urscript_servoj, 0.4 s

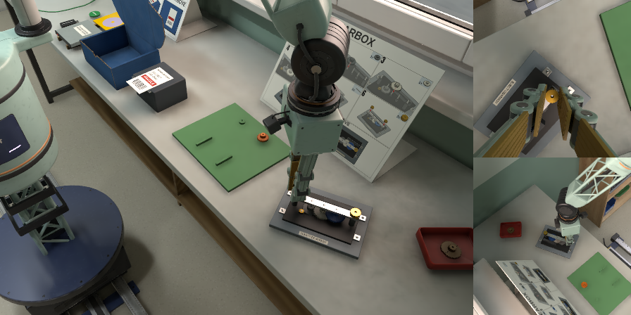R joints -34 52 97 0 31 157, 704 459 78, 0 0 -100, -84 54 0, 20. Torso joints 159. Camera 1051 0 757, -53 44 -72, 64 77 0
servoj([-0.5979, 0.8994, 1.7009, -0.0001, 0.5459, 2.7378])
rq_move(226)
set_torso([0.159])

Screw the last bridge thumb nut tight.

servoj([-0.5972, 0.8991, 1.7017, 0.0032, 0.5449, 2.7362])
rq_move(204)
